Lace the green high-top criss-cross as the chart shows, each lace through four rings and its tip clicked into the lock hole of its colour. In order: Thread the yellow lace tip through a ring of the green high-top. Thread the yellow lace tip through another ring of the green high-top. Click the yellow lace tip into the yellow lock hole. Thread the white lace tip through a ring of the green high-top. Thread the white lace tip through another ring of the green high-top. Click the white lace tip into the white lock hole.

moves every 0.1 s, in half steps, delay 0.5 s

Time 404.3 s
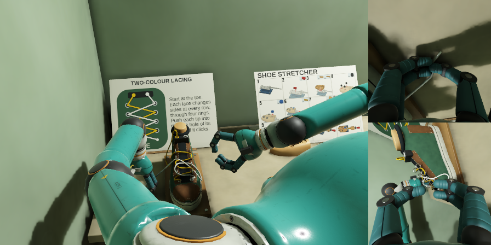C526 R515618438420550533546587481013t500484630i512515630m488514630e633568432 L457651440500600502403500526000t500508629i512496631m488498630e460586365

L502476500
L500486500
L500494500
hold
hold
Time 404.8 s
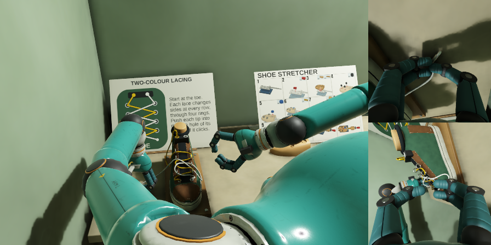C526 R515618438420550533546587481013t500484630i512515630m488514630e633568432 L457647440500600502403499526000t500508629i512496631m488498631e458584364

L504486502504492502500e492490496
L508466508508484504500e482484492
L516434516514474510500
L524414520518462514500
L528392526524456516500
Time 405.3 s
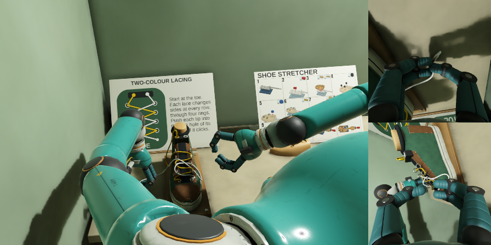C526 R515618438420550533546587481013t500484630i512515630m488514630e633568432 L457644440500600502403500526000t500508629i512496631m488498631e458583364

L526392524526454516500
L528392526526456516500t500497498i500503498m500503498
L528390528526458514500t500496498
L528390526526460510500i500504497
L526390526528464508500
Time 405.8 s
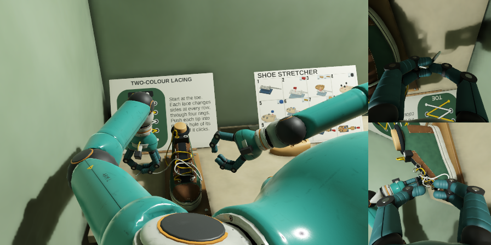C526 R515618438420550533546587481013t500484630i512515630m488514630e633567432 L461625445487598515401488496000t500508629i512496631m488498631e454576363

L524390526530468508500t500498499i500503498m500502499
L526392526532472507500
L524392526532476507500
L524390526534476507500e534440511
L526390526536474505500
